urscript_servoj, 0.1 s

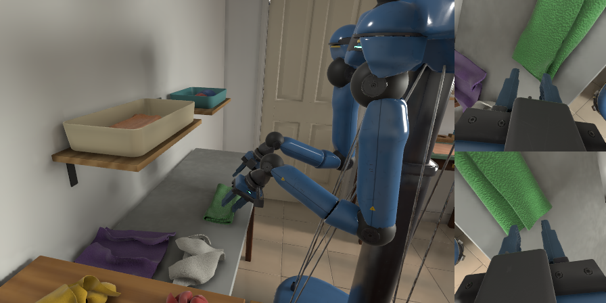R joints -19 -16 129 -8 -76 -56, 443 -120 75, 61 7 -79, 77 -30 56, 35. L joints -24 -16 128 -10 -77 -51, 438 97 74, 60 -8 -79, -77 -30 -56, 35. Torso joints 658. Base. Camera 280 887 577, 20 -92 -35, -97 -22 2
servoj([-0.3344, -0.2827, 2.2503, -0.1334, -1.3241, -0.9691]) # right
rq_move(159) # right
servoj([-0.4235, -0.2731, 2.2402, -0.1822, -1.3377, -0.8839]) # left
rq_move(159) # left
set_torso([0.658])
set_base([0.000, 0.000, 0.0000])

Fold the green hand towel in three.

servoj([-0.3158, -0.2554, 2.2434, -0.1085, -1.3727, -0.8668]) # right
rq_move(151) # right
servoj([-0.4054, -0.2428, 2.2332, -0.1556, -1.3911, -0.7770]) # left
rq_move(151) # left
set_base([0.000, 0.000, 0.0001])
